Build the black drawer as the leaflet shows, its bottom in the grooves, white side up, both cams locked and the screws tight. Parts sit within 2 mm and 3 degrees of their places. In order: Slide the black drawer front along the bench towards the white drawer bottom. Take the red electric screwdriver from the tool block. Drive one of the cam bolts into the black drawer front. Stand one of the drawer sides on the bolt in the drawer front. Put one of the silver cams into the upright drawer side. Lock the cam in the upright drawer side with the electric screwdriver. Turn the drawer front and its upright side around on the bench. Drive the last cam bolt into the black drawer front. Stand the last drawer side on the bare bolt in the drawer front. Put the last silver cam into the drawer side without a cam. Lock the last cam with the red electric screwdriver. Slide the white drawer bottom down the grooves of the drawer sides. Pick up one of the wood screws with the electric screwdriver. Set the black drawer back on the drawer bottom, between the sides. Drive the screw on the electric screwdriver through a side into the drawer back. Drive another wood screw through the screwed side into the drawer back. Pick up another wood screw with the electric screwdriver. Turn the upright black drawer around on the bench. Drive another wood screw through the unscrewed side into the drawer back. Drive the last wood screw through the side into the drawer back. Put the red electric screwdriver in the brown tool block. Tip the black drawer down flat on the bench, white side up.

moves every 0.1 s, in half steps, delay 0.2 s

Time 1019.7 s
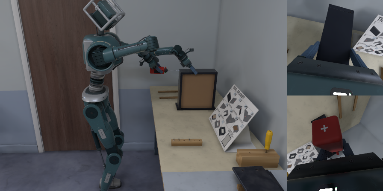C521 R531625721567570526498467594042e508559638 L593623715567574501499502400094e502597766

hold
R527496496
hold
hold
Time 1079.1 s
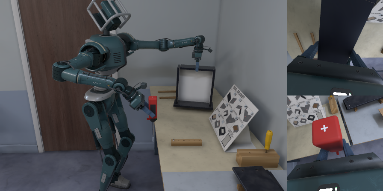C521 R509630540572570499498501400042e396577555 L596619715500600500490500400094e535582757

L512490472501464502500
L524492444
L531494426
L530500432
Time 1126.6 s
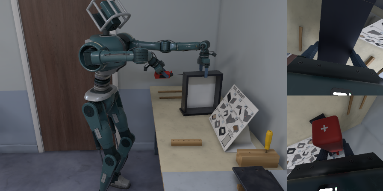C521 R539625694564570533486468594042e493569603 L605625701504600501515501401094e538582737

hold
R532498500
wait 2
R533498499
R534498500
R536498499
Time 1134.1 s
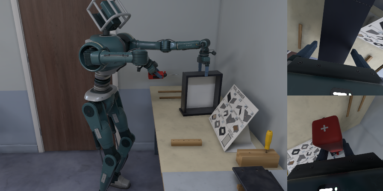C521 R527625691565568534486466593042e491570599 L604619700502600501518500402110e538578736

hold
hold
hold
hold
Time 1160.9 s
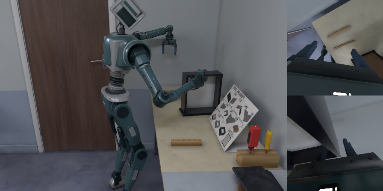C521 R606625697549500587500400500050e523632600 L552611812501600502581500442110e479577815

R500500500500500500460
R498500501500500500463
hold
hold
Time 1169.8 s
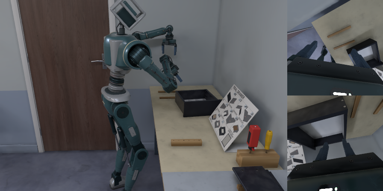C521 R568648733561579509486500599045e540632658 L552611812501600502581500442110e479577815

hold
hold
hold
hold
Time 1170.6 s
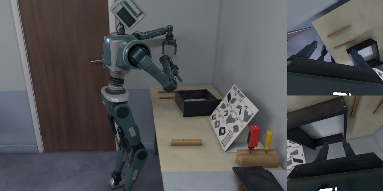C521 R568648733561579509486500599045e540632658 L552611812501600502581500442110e479577815

done
